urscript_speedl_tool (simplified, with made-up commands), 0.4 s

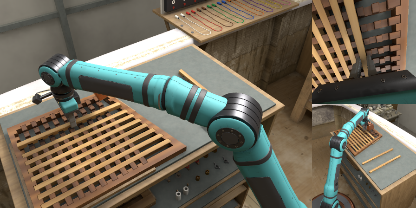R -319 728 710, -2 100 -1, -55 0 84, 17. Camera 788, -1 67 74, 100 2 0

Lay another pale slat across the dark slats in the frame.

speedl(in_tool([-0.002, 0.000, 0.014, 0.00, -0.05, 0.00]), a=5)
rq_move(255)
